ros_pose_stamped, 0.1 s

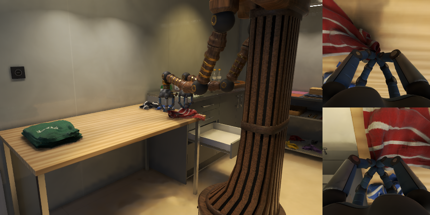R 667 -209 852, 0 1 -100, 72 69 0, 8, tips 0 -16 174, 12 0 172, -1 12 171, -10 1 171. L 678 41 873, 0 0 -100, -69 72 0, 5, tips 0 11 176, 14 -1 175, 0 -13 176, -10 3 175. Base. Camera -572 1440 1319, 67 -71 -22, -73 -68 0
right_pose: {position: {x: 0.6667, y: -0.2089, z: 0.8524}, orientation: {x: -0.392, y: -0.920, z: -0.002, w: 0.002}}
right_gripper: {position: 0.0079}
right_thumb: {thumb_x: 0.0000, thumb_y: -0.0158, thumb_z: 0.1740}
right_index: {index_x: 0.0120, index_y: -0.0003, index_z: 0.1719}
right_middle: {middle_x: -0.0013, middle_y: 0.0117, middle_z: 0.1712}
right_ring: {ring_x: -0.0102, ring_y: 0.0011, ring_z: 0.1708}
left_pose: {position: {x: 0.6784, y: 0.0406, z: 0.8732}, orientation: {x: -0.374, y: 0.927, z: 0.001, w: 0.001}}
left_gripper: {position: 0.0045}
left_thumb: {thumb_x: 0.0000, thumb_y: 0.0110, thumb_z: 0.1756}
left_index: {index_x: 0.0137, index_y: -0.0011, index_z: 0.1754}
left_middle: {middle_x: -0.0004, middle_y: -0.0132, middle_z: 0.1762}
left_ring: {ring_x: -0.0102, ring_y: 0.0026, ring_z: 0.1747}
base: {forward: 0.0000, left: 0.0000, turn_left: 0.000}

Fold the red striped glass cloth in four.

right_pose: {position: {x: 0.6672, y: -0.2094, z: 0.8604}, orientation: {x: -0.392, y: -0.920, z: -0.002, w: 0.002}}
right_gripper: {position: 0.0000}
right_thumb: {thumb_x: 0.0000, thumb_y: 0.0052, thumb_z: 0.1596}
right_index: {index_x: -0.0169, index_y: -0.0002, index_z: 0.1505}
right_middle: {middle_x: -0.0003, middle_y: -0.0152, middle_z: 0.1509}
right_ring: {ring_x: 0.0158, ring_y: 0.0000, ring_z: 0.1504}
left_pose: {position: {x: 0.6778, y: 0.0425, z: 0.8776}, orientation: {x: -0.373, y: 0.928, z: 0.003, w: 0.001}}
left_gripper: {position: 0.0000}
left_thumb: {thumb_x: 0.0000, thumb_y: -0.0138, thumb_z: 0.1568}
left_index: {index_x: -0.0236, index_y: -0.0002, index_z: 0.1455}
left_middle: {middle_x: 0.0002, middle_y: 0.0247, middle_z: 0.1447}
left_ring: {ring_x: 0.0245, ring_y: 0.0004, ring_z: 0.1460}
base: {forward: 0.0000, left: 0.0001, turn_left: 0.000}
